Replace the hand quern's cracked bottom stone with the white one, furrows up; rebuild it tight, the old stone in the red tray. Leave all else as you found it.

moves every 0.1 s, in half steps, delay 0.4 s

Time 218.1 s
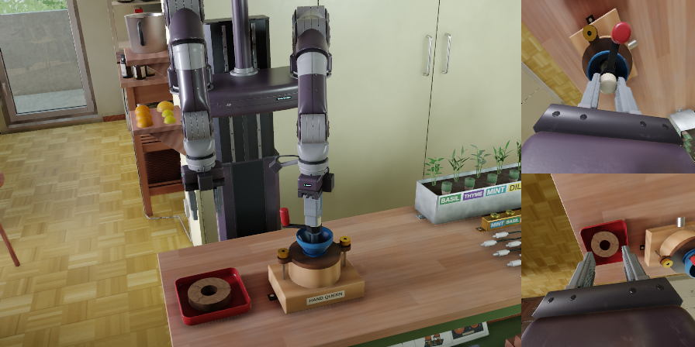C525 R458653524500600500596500526049e453535557 L524655515500600500545500589029e528557570

L501498498501610502500
L501498498501610502500
L501498498499608502500
L499498498498608501500
L499498498499610502500
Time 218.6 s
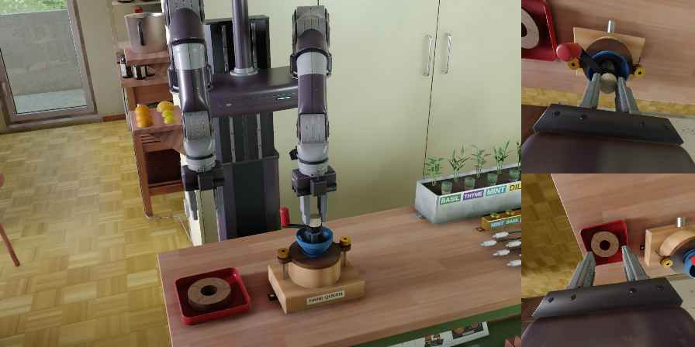C525 R458653524500600500596500526049e453535557 L525655515500600500599500512029e528557570

L498500499499610504500
L498500499499608504500
L498498499501608502500
L498498499501610502500
L498498501501608502500
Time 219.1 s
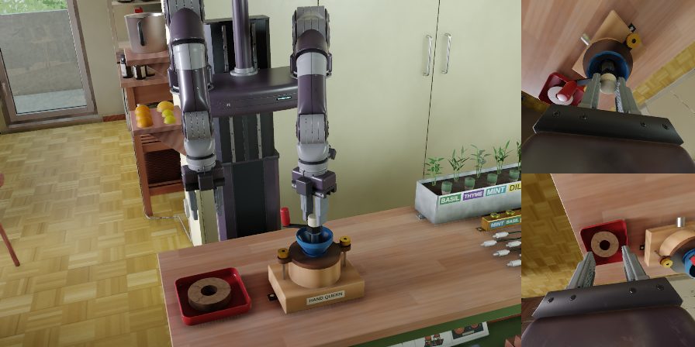C525 R458653524500600500596500526049e453535557 L525655515501600500565499424029e527557570

L498498501501608502500
L498498501502610501500
L498498501500608500500
L497498503499608502500
L497498503501608502500
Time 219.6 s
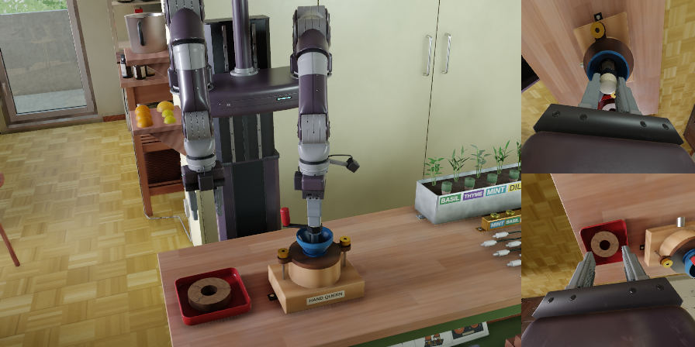C525 R458653524500600500596500526049e453535557 L525655514500600500473500404029e528556570

L497498503502602501500
L499498504500566500500
L499498504499526502500
hold
hold
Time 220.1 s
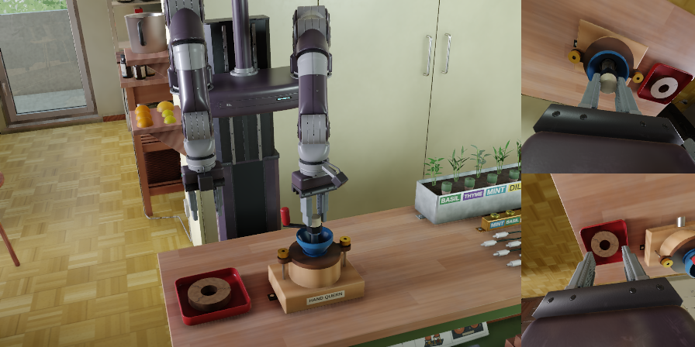C525 R458653524500600500596500526049e453535557 L525655514500600500405500469029e528556570

L499498504500500500512
hold
hold
hold
L501498502499492502500
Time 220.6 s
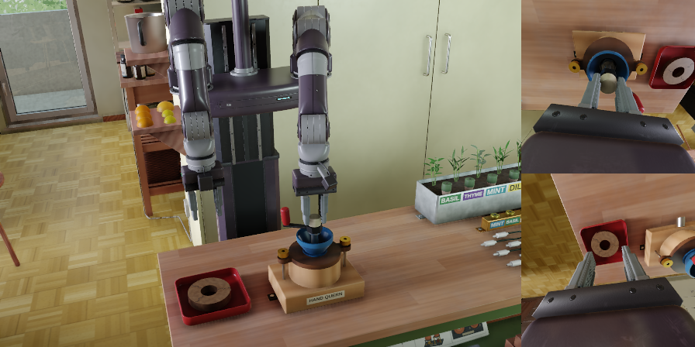C525 R458653524500600500596500526049e453535557 L525655514500600500401500488032e528556570

L501498502500456500500
L501498502500416500500
L499498502500394500500
Re501504498 L501498502501392498500e500498494
L501498502501392498500
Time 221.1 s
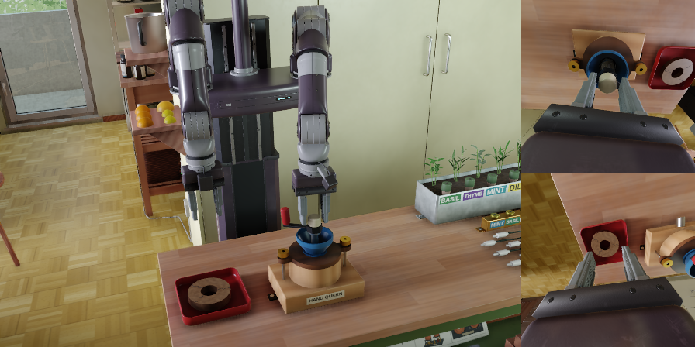C525 R458653524500600500596500526049e453535557 L525655514500600500401500483041e528557570

L499498502499390498500
L501500502498390499500
L501498502498392499500
L501498504500390500500
L499498504501390498500
